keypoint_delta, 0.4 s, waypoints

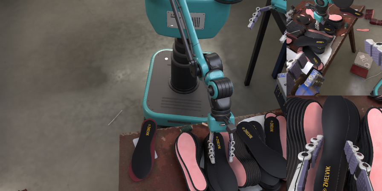R 201 1152 539, 3 81 -58, -100 0 -5, 48. L 380 935 913, -56 50 -66, -72 10 69, 116. Camera 1219, -5 81 58, 100 7 0

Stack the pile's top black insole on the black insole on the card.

R501489499493500501506500502 L500500500501500500501500500
